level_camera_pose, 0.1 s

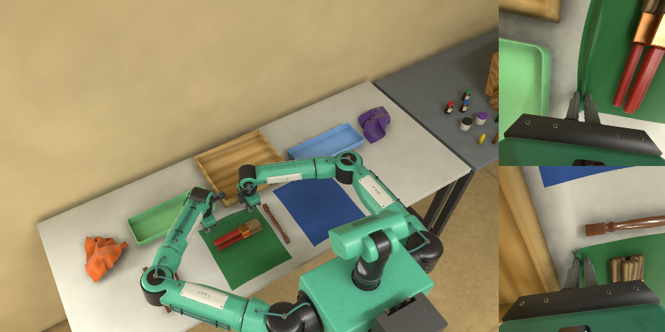R -37 1553 1074, 0 100 0, 50 0 -86, 9. L -205 1553 978, 0 100 0, 50 0 -86, 10. Base. Camera 1566, -2 77 64, 100 2 0
R491888518500600500550500414009 L449888494500600500550500414010 B500500500

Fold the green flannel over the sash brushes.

R491889518500600500551500414006 L449889494500600500550500414007
